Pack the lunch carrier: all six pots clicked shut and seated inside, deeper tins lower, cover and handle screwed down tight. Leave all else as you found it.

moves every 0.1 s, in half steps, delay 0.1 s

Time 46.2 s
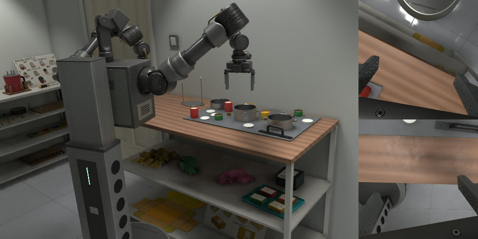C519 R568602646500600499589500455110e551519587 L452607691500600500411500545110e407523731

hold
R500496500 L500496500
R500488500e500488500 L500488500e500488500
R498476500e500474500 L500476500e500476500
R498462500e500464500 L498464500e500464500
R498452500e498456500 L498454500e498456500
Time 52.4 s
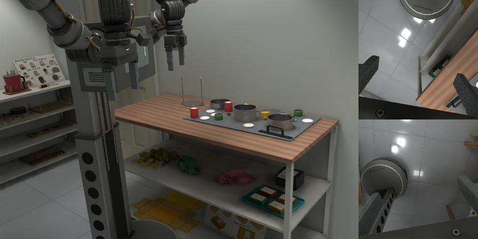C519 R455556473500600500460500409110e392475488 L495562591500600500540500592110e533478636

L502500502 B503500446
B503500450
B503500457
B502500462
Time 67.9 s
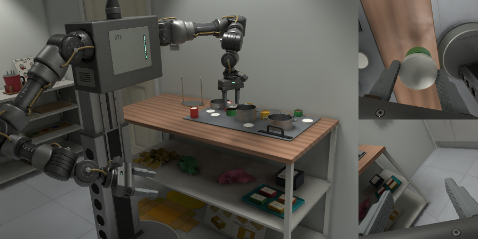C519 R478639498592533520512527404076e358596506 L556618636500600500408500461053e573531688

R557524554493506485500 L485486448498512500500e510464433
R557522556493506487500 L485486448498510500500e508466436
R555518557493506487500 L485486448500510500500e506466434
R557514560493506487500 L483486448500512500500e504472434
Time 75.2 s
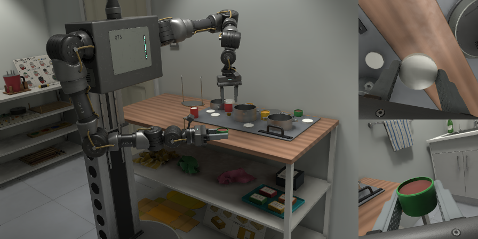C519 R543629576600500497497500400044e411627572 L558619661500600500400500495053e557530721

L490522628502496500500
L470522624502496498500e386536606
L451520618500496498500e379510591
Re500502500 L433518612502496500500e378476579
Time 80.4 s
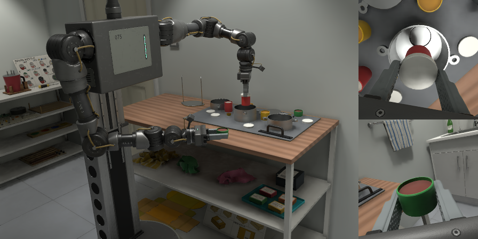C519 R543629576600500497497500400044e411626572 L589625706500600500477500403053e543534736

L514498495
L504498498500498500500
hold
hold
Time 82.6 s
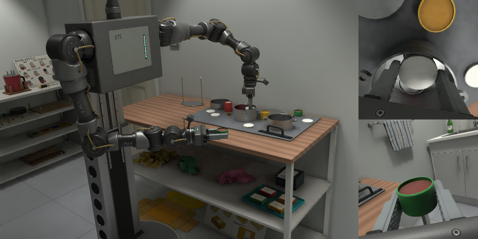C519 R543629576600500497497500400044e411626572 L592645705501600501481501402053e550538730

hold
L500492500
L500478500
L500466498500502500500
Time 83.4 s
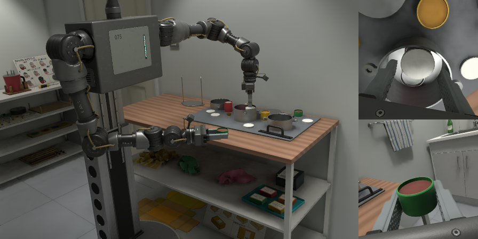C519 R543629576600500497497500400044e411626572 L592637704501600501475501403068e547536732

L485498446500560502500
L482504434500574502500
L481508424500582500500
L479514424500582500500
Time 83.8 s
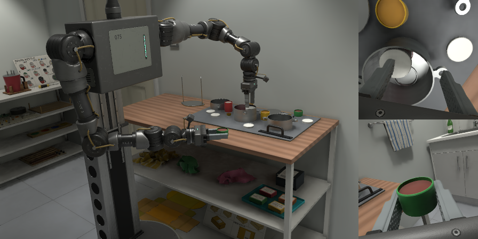C519 R543629576600500497497500400044e411626572 L589637692500600500436501423068e551538728

L479524428500578500500e531508465
L483534440500564502500
L488542455500550500500
L491542471500534500500
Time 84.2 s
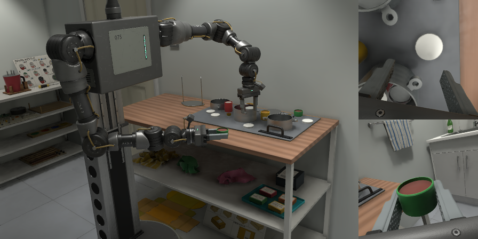C519 R543629576600500497497500400044e411627572 L585643678500600500406500465068e557540720

L494532481498522500500
L497518490498510500500
L498508496500504500500
hold
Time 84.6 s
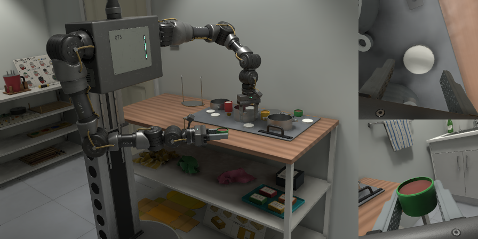C519 R543629576600500497497500400044e411627572 L584649675500600500402500479068e559542717

hold
hold
L498514500
L498530500
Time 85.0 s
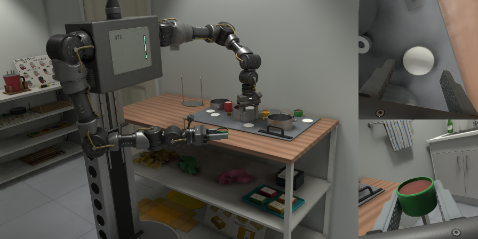C519 R543629576600500497497500400044e411627572 L584649675500600500402500479068e559543717

L498538500
L500536500
L500530500
L500522502
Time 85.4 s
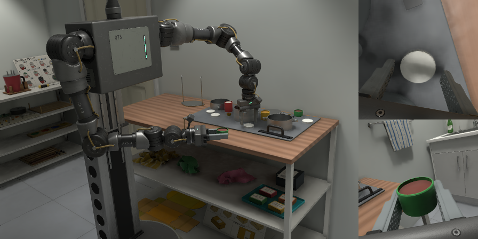C519 R543629576600500497497500400044e411627572 L584657675500600500402500479068e561546714

hold
L498502500500500500473
L500500498
hold
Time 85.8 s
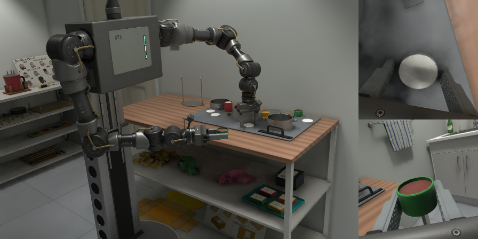C519 R543629576600500497497500400044e411627572 L584659675500600500402500479056e561547714

hold
L500496500
L500482500
L498464498
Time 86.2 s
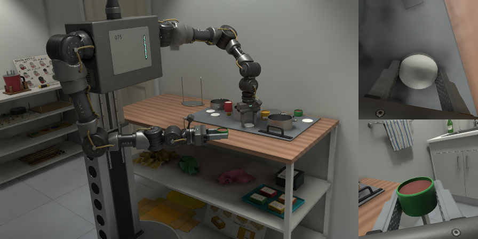C519 R543629576600500497497500400044e411627572 L584658675500600500402500479053e561547714

L491452485500502500500
L485448470
L471452441500504500500
L462458416500506502500e526488460
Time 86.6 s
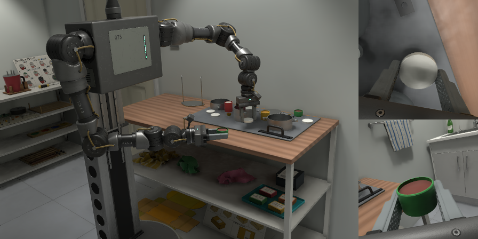C519 R543629576600500497497500400044e411627572 L581648669501600500402501480053e561543715

L453458397500508502500
L452458393500508500500
L448458391500508500500
L450458393500508500500
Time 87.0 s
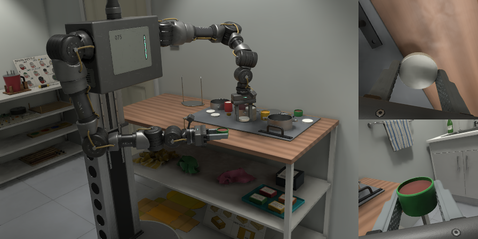C519 R543629576600500496496500400044e411627572 L571639647501600499401501486053e568542701

L450458395502508502500
L450456393500508502500e533470383
L448456391500508500500e528456372
L450456393500508500500e520450371
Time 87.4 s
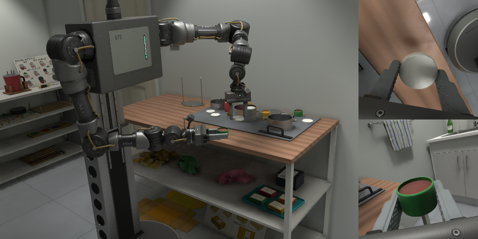C519 R543629576600500496496500400044e411627572 L561630625500600500400500491053e575537678

L448456391500508500500e510456372
L448458393500508500500e498446369
L450456393500508502500e488446374
L452456395500508502500
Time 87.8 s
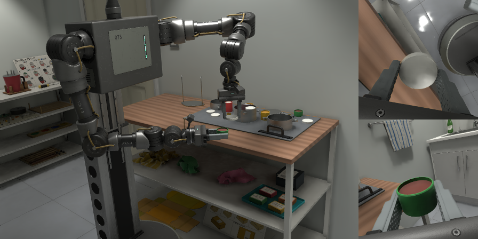C519 R543629576600500496496500400044e411627572 L550621603500600500400500497053e575526651

L451458397500506500500
L454462407500506500500e467454401
L461468420500506500500e466454414
L470474437e472466439
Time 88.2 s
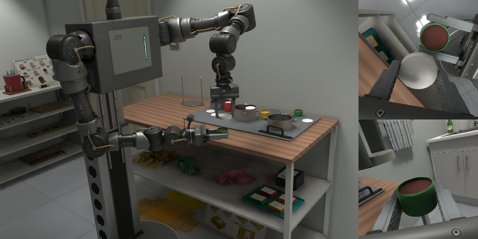C519 R543629576600500496496500400044e411627572 L542614585500600500400500501053e570520634

L478482456498504500500
L486488473
L495494487
L498498496
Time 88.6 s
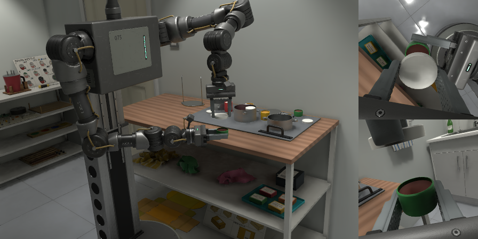C519 R543629576600500497497500400044e411627572 L538610576500600500400500503053e565515624

hold
hold
L502518500
L504536500
L504546500
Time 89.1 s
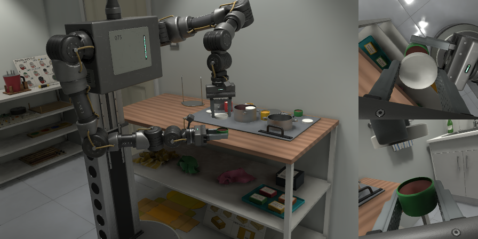C519 R543629576600500497497500400044e411627572 L538613576500600500400500504053e566518624

L504546498
L502536500
L500526500
L498520500
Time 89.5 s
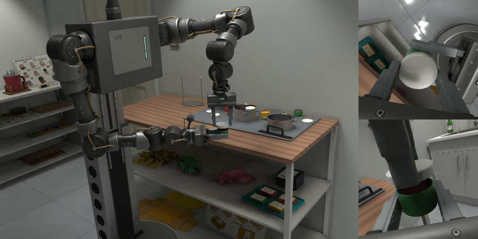C519 R543629576600500497497500400044e411627572 L539621576500600500400500504053e566524623

L498522500
L500520500
L500518500
L500518502
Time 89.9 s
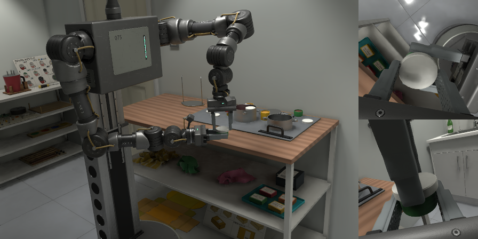C519 R543629576600500497497500400044e411627572 L538625576500600500400500504053e566527622

L500522502
L500524502
L502526502
L502524502
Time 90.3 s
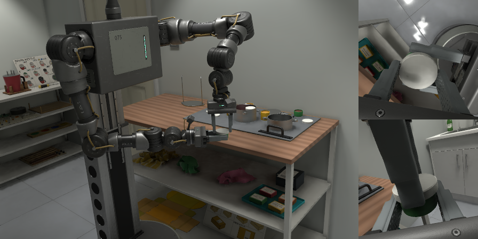C519 R542631576600501496496500400045e410627572 L538627576500600499400500504053e566529622

hold
hold
L502508504
L502498504
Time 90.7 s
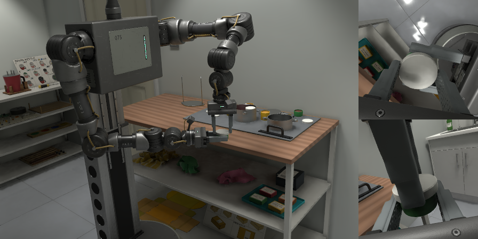C519 R543631576600502496496500400045e411627572 L538627576500600499400500504053e566529622

L502494502
L500496502502500500511
hold
hold
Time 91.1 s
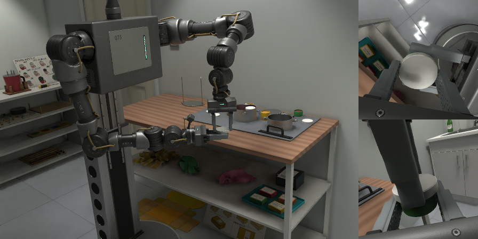C519 R543628576600500497497500400044e411627572 L538625576500600500400500504064e566527622

L500500500
hold
L500496500
L500494500
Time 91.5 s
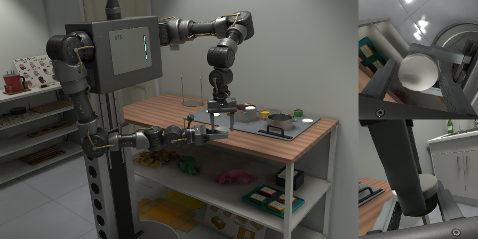C519 R543629576600500497497500400044e411627572 L538626576500600500400500504064e566527622

L500494500
L500494500
L500494500
L500494500
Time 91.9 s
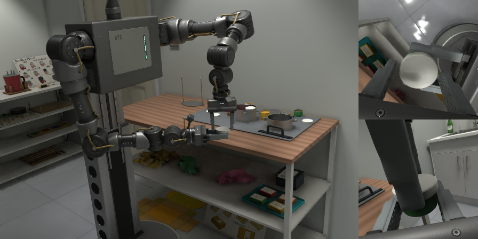C519 R543629576600500497497500400044e411627572 L538624576500600500400500504064e566526622

L498494500
L498494500
L500492500
L500494500
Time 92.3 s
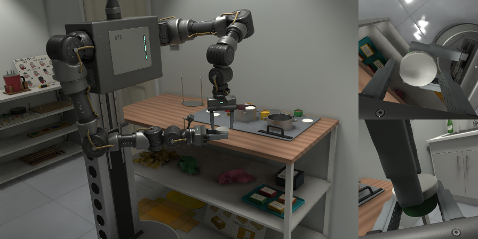C519 R543629576600500497497500400044e411627572 L538623576500600500400500504064e566526622

L500496500
hold
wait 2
L500510500
L498518498
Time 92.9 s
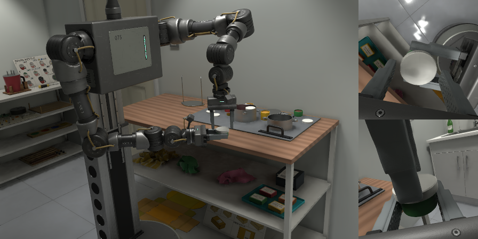C519 R543629576600500497497500400044e411627572 L538623576500600500400500504064e566525622

hold
L500506500500500500477
hold
hold
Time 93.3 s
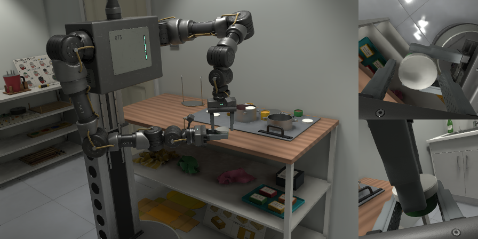C519 R543629576600500497497500400044e411627572 L538625576500600500400500504058e566527622

hold
R500500500500500500520
hold
hold
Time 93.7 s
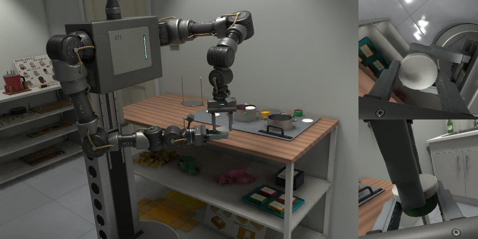C519 R543629576600500497497500400054e411627572 L538625576500600500400500504053e566527622

hold
L500496500
L500480500
L500462500e500466504
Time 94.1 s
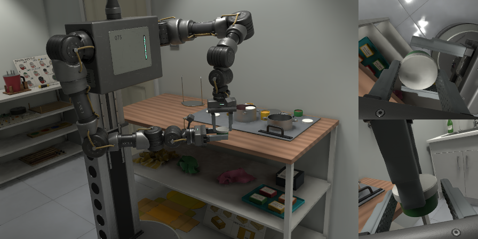C519 R543629576600500497497500400064e411627572 L538625576500600500400500504053e566526622

L501452506500498500500
L502452516500496500500
L512470545500490500500
L521490576500484500500
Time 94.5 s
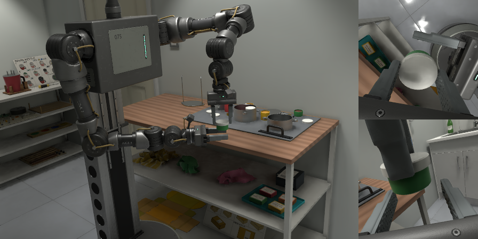C519 R543629576600500497497500400064e411626572 L539616578500600500400500502053e567519627

L531508603500478500500
L535514620500474500500
L536516626500472500500e528508627
L534514626500472500500e518508630
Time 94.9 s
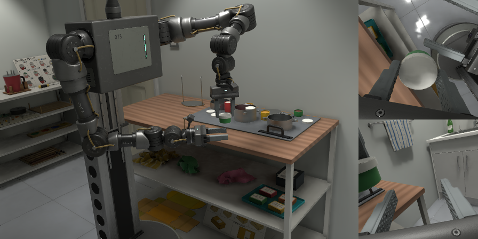C519 R543629576600500497497500400064e411626572 L545617600500600499401500485053e574521650

L534514626502474500500e509512635
L534514626502474500500e499514639
L534514628502472500500
L534514626500472500500
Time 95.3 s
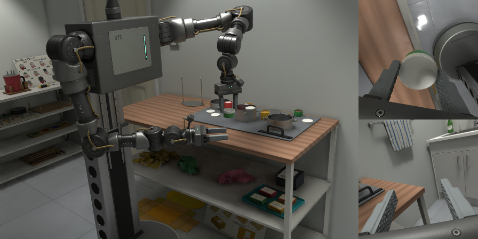C519 R543629576600500497497500400064e411627572 L553620626500600500406500466053e574524679

L534516628500474500500
L530514627500474500500
L522514629502472500500
L514514630502472498500
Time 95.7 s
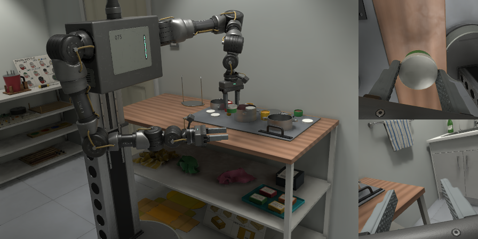C519 R543629576600500497497500400064e411627572 L559623653500600499414499449053e564530711

L508514629500472498500
L504514627500472500500
L504516631500472500500
L504516631502474500500e395518589
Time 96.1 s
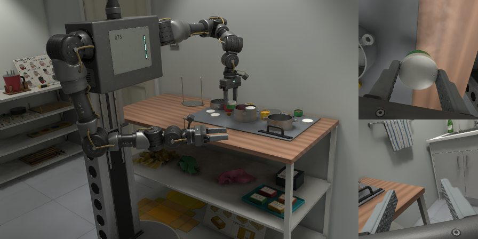C519 R543629576600500497497500400064e411627572 L561626679500600499426499432053e543536736

L504514633502472500500e401500573
L506512629502472500500e412486558
L506514631502472498500e415486548
L508514631502474498500e424494537
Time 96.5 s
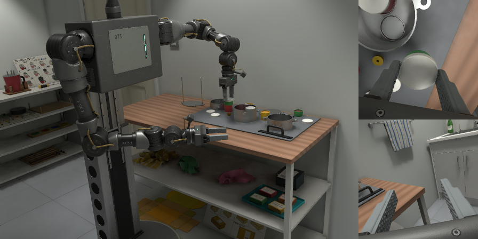C519 R543629576600500497497500400064e411627572 L562630707499600500441499419053e524536749

L506514629500474498500
L506514631500472500500
R500500500 L504514631502472500500
L504514627502472500500e475500508
